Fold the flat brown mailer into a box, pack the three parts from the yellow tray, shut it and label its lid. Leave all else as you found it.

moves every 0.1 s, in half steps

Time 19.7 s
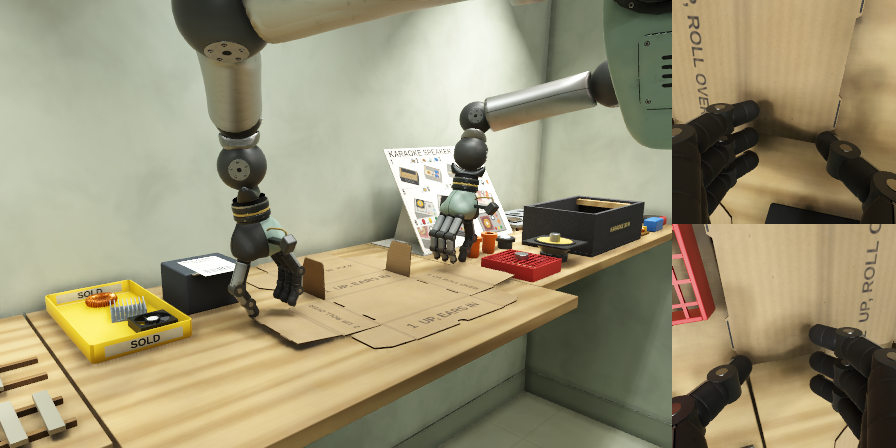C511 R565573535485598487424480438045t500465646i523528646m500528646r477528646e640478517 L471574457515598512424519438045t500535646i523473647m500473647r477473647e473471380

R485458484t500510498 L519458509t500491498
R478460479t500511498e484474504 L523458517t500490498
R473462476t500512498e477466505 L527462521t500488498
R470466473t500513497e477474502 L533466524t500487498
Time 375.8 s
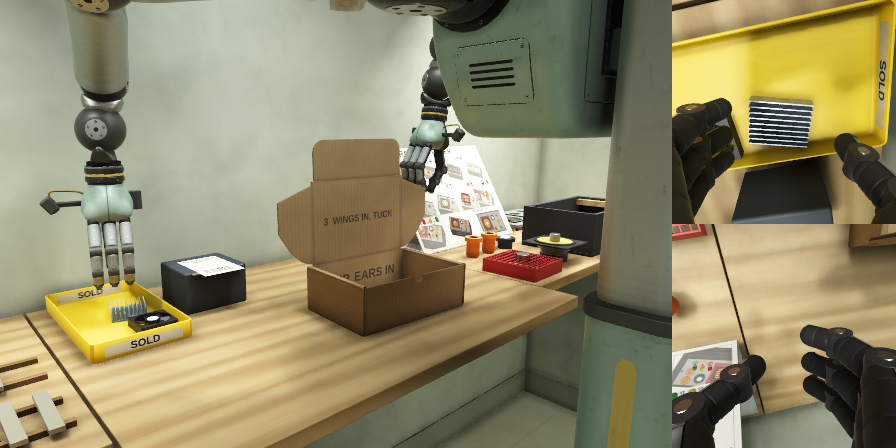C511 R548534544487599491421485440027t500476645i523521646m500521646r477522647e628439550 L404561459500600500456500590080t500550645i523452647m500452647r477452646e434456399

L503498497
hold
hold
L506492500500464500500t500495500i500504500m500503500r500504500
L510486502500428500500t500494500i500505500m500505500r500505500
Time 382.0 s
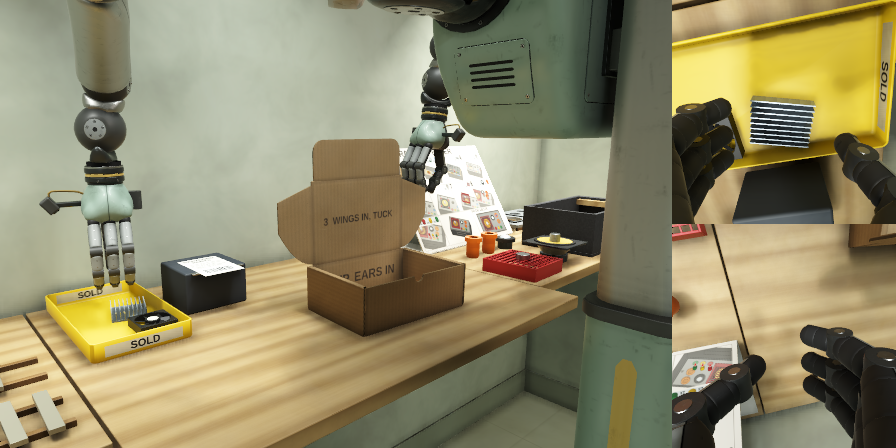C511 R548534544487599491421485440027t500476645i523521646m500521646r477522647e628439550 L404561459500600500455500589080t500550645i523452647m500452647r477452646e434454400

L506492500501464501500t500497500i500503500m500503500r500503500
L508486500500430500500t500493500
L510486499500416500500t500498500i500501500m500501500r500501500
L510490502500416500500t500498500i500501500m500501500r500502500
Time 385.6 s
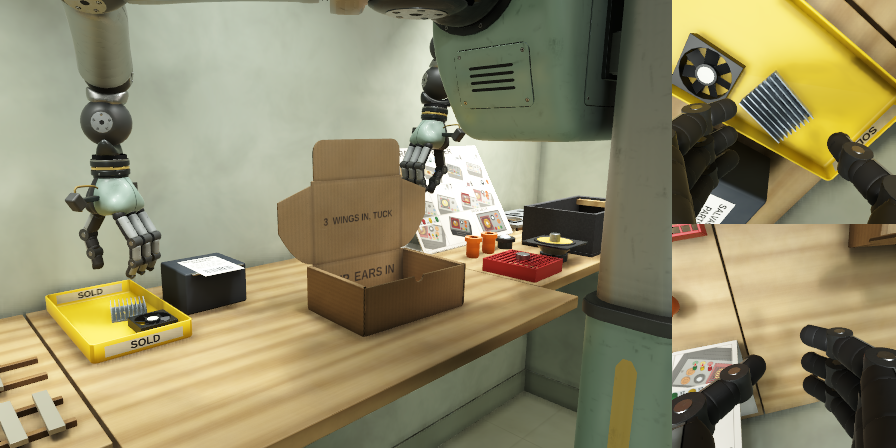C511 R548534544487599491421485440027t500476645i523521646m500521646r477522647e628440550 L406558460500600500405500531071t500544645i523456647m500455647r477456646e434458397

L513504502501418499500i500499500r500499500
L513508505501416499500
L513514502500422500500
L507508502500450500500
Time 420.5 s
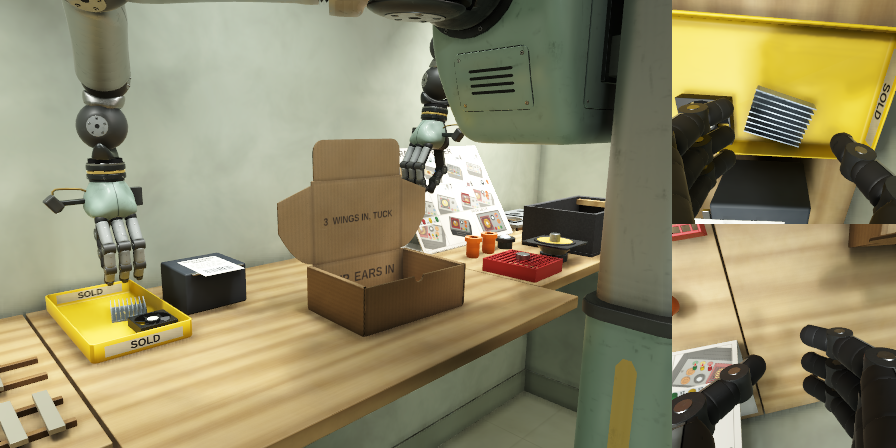C511 R548534544487599491421485440027t500476645i523521646m500521646r477522647e628440550 L405559459500600500430500571074t500545645i523454647m500454647r477454647e434457397

L510488502500418500500t500495500i500503500m500503500r500503500
L510490502500416500500t500502500i500501500m500501500r500501500
L510496502500416500500t500502500
L510500502500416500500
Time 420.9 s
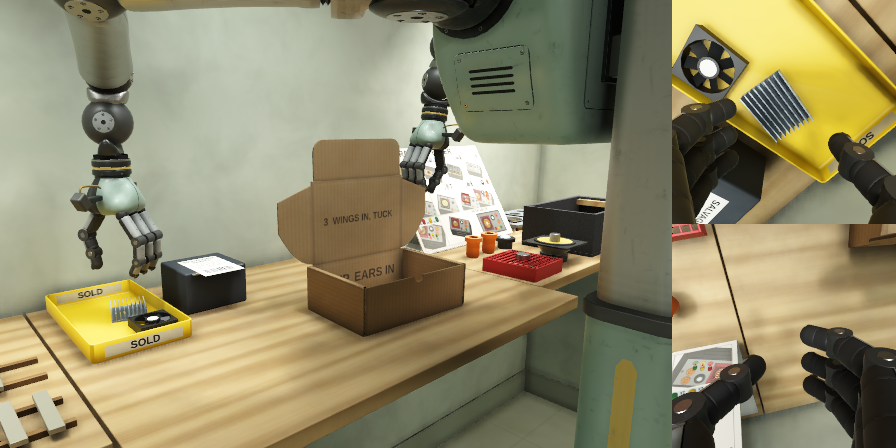C511 R548534544487599491421485440027t500476645i523521646m500521646r477522647e628440550 L407558460500600500401500516073t500545645i523455647m500455647r477455647e434459396

L513504502500416500500e501508507
L513510505501418499500
L513512505501424499500
L508510500500452500500
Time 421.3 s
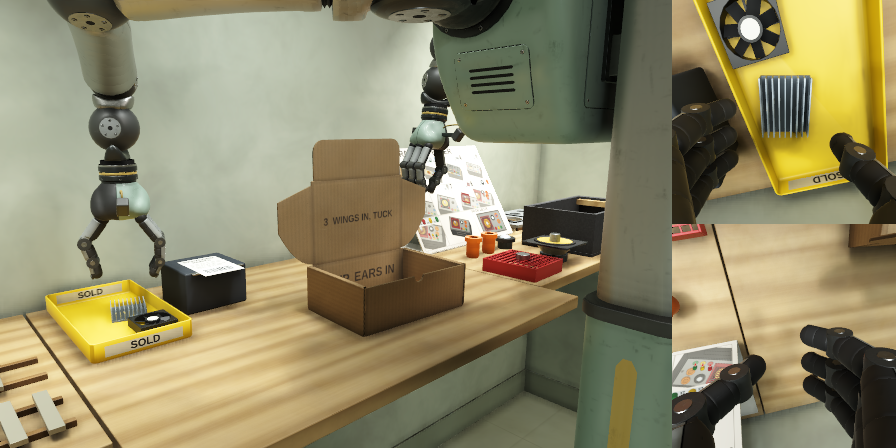C511 R548534544487599491421485440027t500476645i523521646m500521646r477522647e628440550 L409561461500600500408500460073t500546645i523455647m500455647r477455647e434462397

L503502500500482500500
hold
hold
L499492496501536501500t500502500i500498500m500498500r500498500
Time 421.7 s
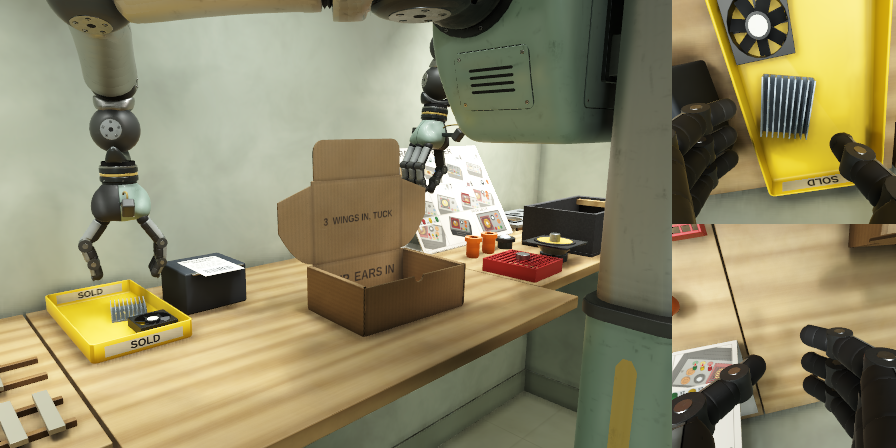C511 R548534544487599491421485440027t500476645i523521646m500521646r477522647e628440550 L409561461500600500409500459074t500546645i523455647m500455647r477455647e434462397

L496486496501570501500t500504500i500496500m500496500r500496500
L495486494500584500500
L494488497499584501500m500498500
L494492497499584501500
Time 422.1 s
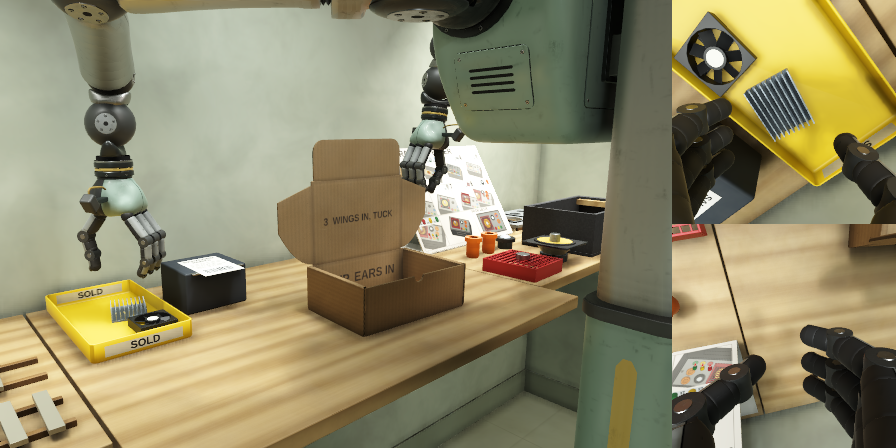C511 R548534544487599491421485440027t500476645i523521646m500521646r477522647e628440550 L407558460500600500402500520080t500549645i523452647m500452647r477452647e434460396

L494494497500582500500e502482511
L492498494500582500500
L492502494500584500500
L492510494499584501500
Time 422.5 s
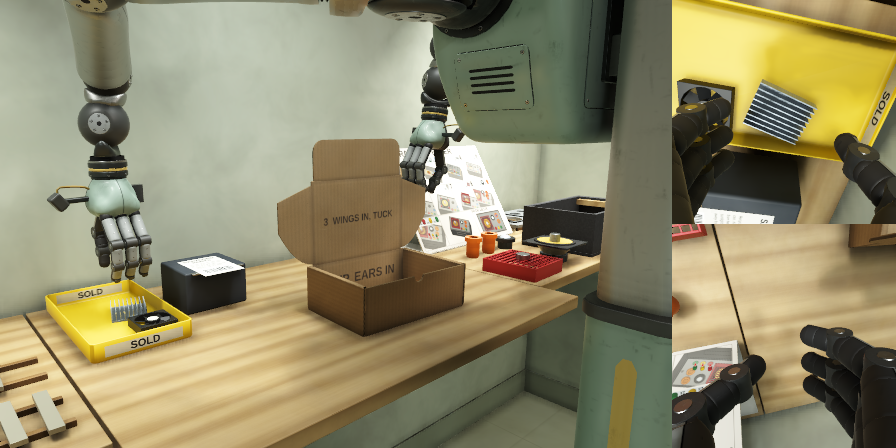C511 R548534544487599491421485440027t500476645i523521646m500521646r477522647e628440550 L405559459501600500432501574080t500550645i523452647m500452647r477452647e434457397

L490514495500580503500
L496510496501548501500
L500502497500516500500
L503498497500502500500
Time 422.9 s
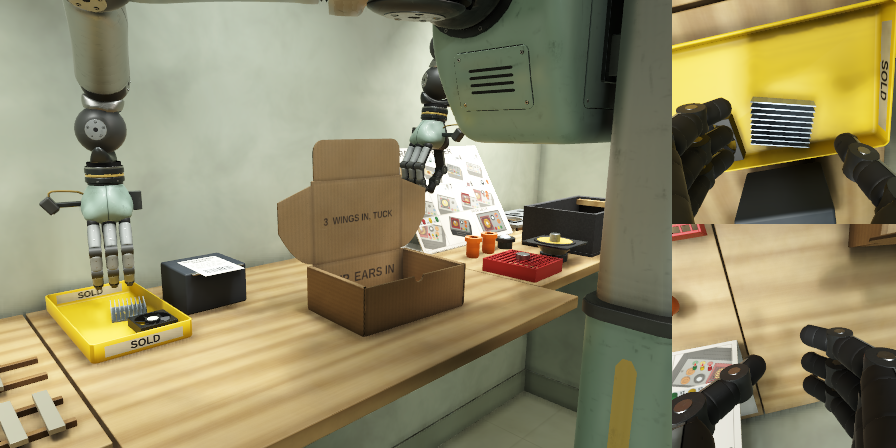C511 R548534544487599491421485440027t500476645i523521646m500521646r477522647e628440550 L404561459500600500457500590080t500550645i523452647m500452647r477452647e434456398

hold
L503496500500494500500t500497500i500502500m500502500r500502500
L506492500500466500500t500494500i500505500m500505500r500505500
L508488500500434500500t500495500
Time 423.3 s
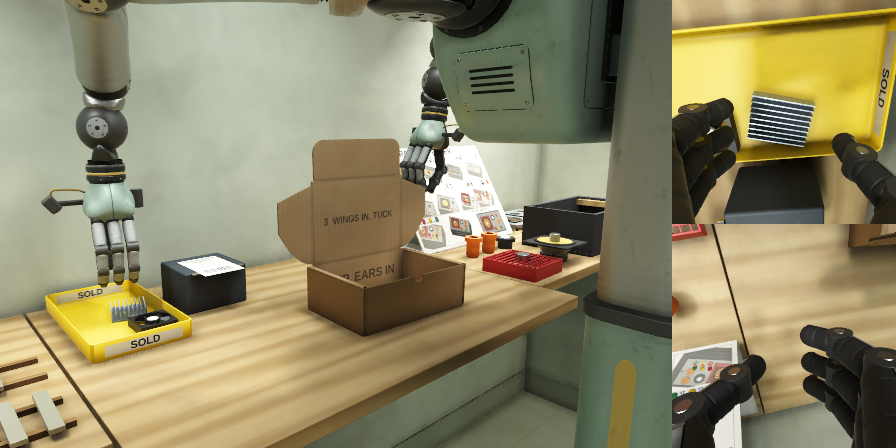C511 R548534544487599491421485440027t500476645i523521646m500521646r477522647e628440550 L405560459500600500442500581075t500547645i523454647m500455647r477454647e434457398

L508488500500418500500t500498500i500501500m500501500r500501500
L508488500501416499500t500488499i500506500m500506500r500506500e500504500
L508492500501416499500t500501500i500502500m500502500r500502500
L508494500500418500500t500497500i500503500m500503500r500503500
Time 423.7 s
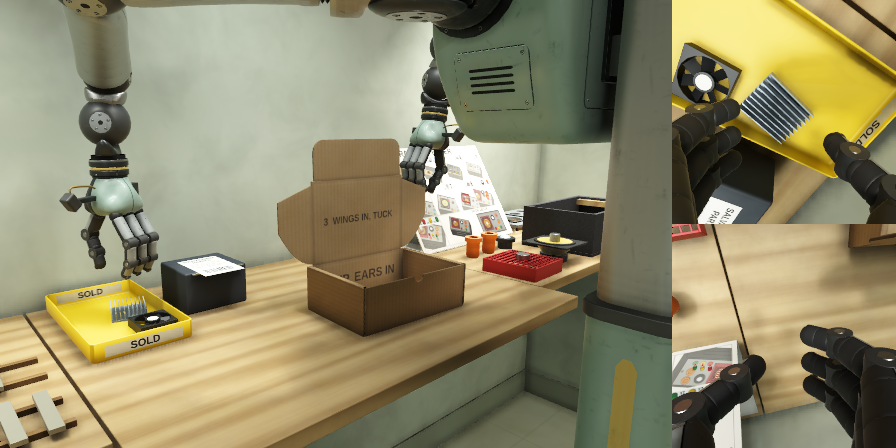C511 R548534544487599491421485440027t500476645i523521646m500521646r477522647e628440550 L406558460500600500405500532066t500542645i523458647m500458647r477458647e434458397

L511500501500416500500t500503500i500499500m500499500r500499500
L513504502500414500500
L513510502500414500500
L511512503501422499500
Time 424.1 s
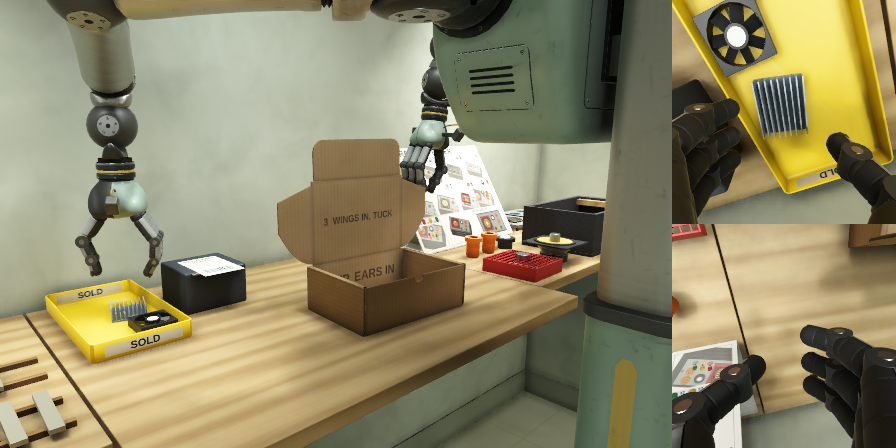C511 R548534544487599491421485440027t500476645i523521646m500521646r477522647e628440550 L408560460500600500405500470068t500543645i523458647m500458647r477458647e434462396

L507508502500452500500
L504502499
hold
hold
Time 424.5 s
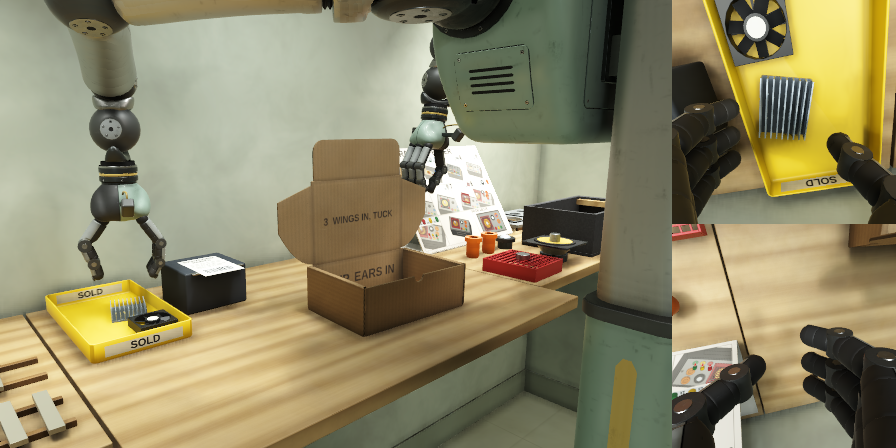C511 R548534544487599491421485440027t500476645i523521646m500521646r477522647e628440550 L409561461500600500410500457068t500544645i523458647m500458647r477458647e434463396

L500492497500536500500t500502500i500499500m500498500r500499500e500488508
L496488496500570500500t500505500i500495500m500495500r500495500e498482507
L494486497500584500500t500506500i500494500m500494500r500494500e500482508
L494488497500582500500e500486508
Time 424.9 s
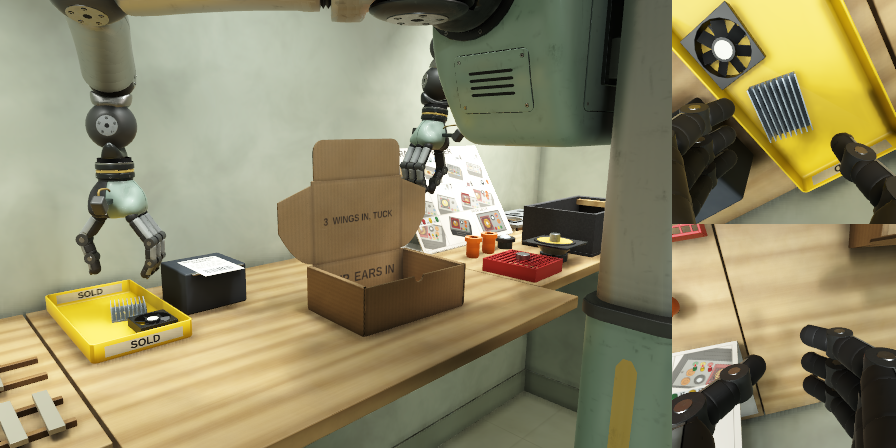C511 R548534544487599491421484440027t500476645i523521646m500521646r477522647e628440550 L408559460500600500400500504077t500548645i523453647m500453647r477453647e434460396

L494488497501582501500
L495496494500584500500t500502500
L493500495500584500500
L492504497500584500500
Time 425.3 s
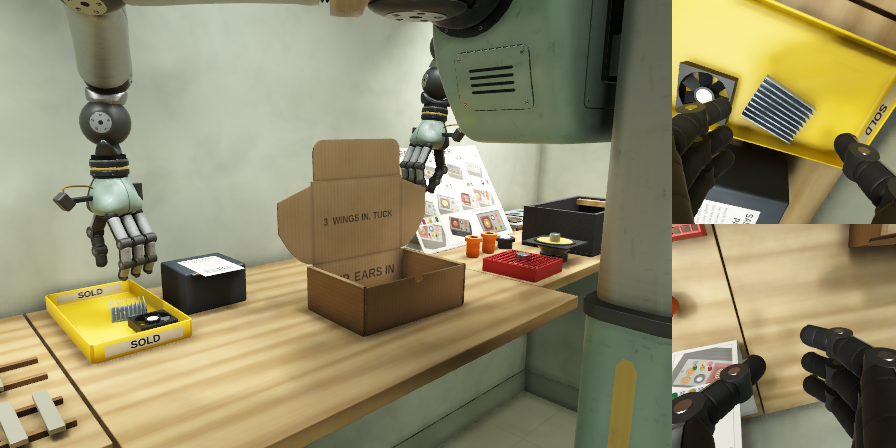C511 R548534544487599491421485440027t500476645i523521646m500521646r477522647e628440550 L406558459500600500421500562080t500550645i523452647m500452647r477452647e434457397

L492510494499584501500
L493512495500578503500
L496508498501548501500
hold
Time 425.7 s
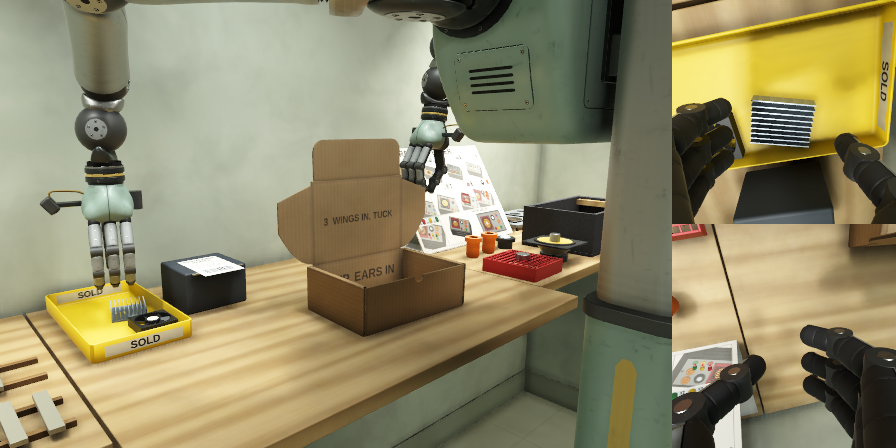C511 R548534544487599491421485440027t500476645i523521646m500521646r477522647e628440550 L404561459500600500455500589081t500550645i523452647m500452647r477452647e434457398

L501498499500502500500
hold
L504498499500494500500t500498500i500502500m500502500r500502500
L506492500500464500500t500494500i500505500m500505500r500505500e498498504
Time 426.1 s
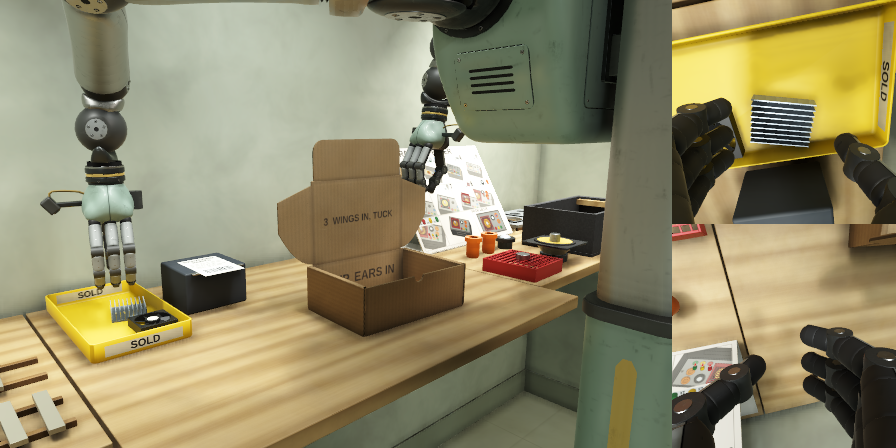C511 R548534544487599491421485440027t500476645i523521646m500521646r477522647e628440550 L404561459500600500452500588079t500549645i523452647m500452647r477452647e434457398

L508486500500434500500t500495500e500498503
L510486502500420500500i500505500m500505500r500505500
L510490502500416500500t500498500i500504500m500504500r500504500
L508492500500416500500t500498500
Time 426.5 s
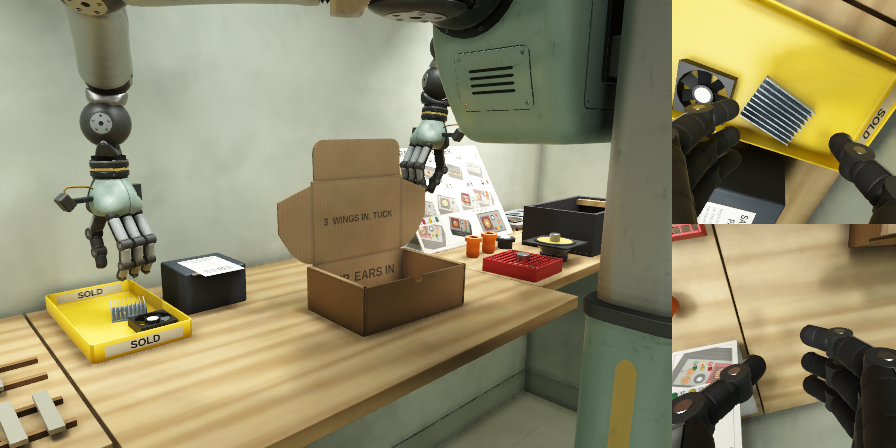C511 R548534544487599491421485440027t500476645i523521646m500521646r477522647e628440550 L406558460500600500411500546070t500545645i523458647m500458647r477458647e434458397

L508496500501418499500t500497500
L510500502501416499500t500494500i500503500m500503500r500503500
L513504502500416500500t500499500i500501500m500501500r500501500
L513510505500416500500t500497500i500502500m500502500r500502500
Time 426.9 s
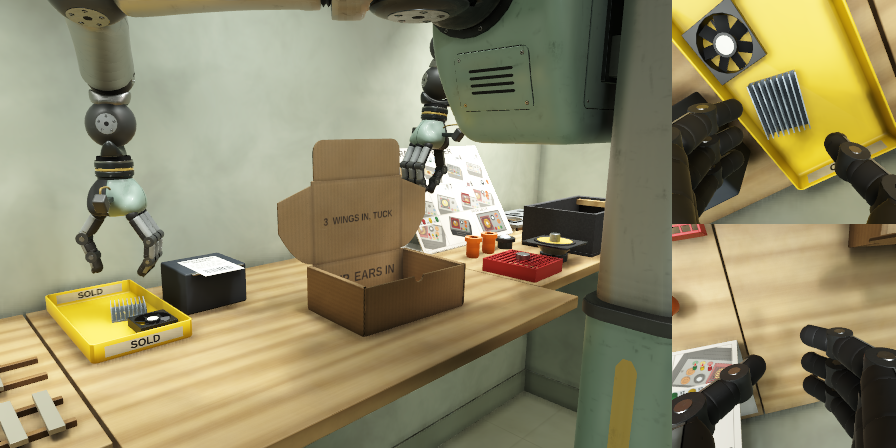C511 R548534544487599491421485440027t500476645i523521646m500521646r477522647e628440550 L408559460500600500401500485064t500542645i523460647m500460647r477460647e434461396

L511514503500422500500t500501500i500499500m500499500r500499500e502514509
L508508500500452500500
L504502499500482500500t500501500i500499500m500499500r500499500
hold
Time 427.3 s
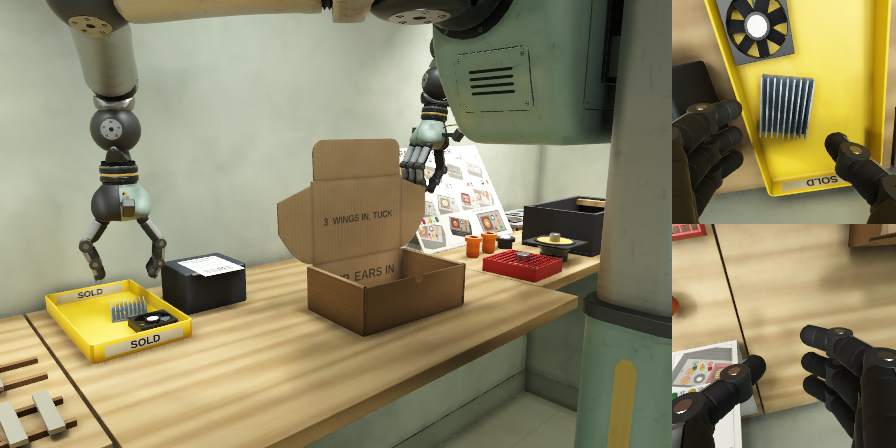C511 R548534544487599491421484440027t500476645i523521646m500521646r477522647e628440550 L409561461500600500410500456065t500542645i523460647m500460647r477460647e434463396

L501498499
L501496499500506500500t500502500i500498500m500498500r500498500
L500492497500536500500t500505500i500495500m500495500r500495500e498480510
L496488496500566500500t500508500i500492500m500492500r500492500e498472510
